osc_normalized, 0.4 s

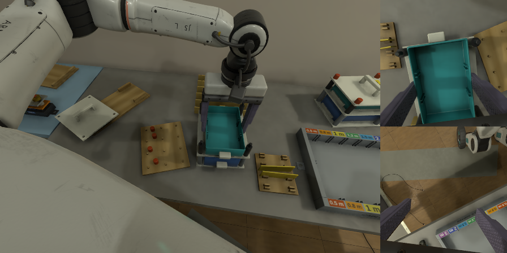R 330 -425 218, 0 0 -100, 30 95 0, 128. L 457 102 97, -1 1 -100, -43 90 1, 101. Base. Head 29 52. Camera 136 36 495, 54 30 -78, 48 -88 0

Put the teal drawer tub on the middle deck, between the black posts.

[0.000, 0.000, 0.000, 0.000, 0.000, 0.000, -1.00, -0.004, 0.004, -0.018, -0.009, -0.001, 0.000, -0.85, 0.000, 0.000, 0.000, 0.000, 0.000]
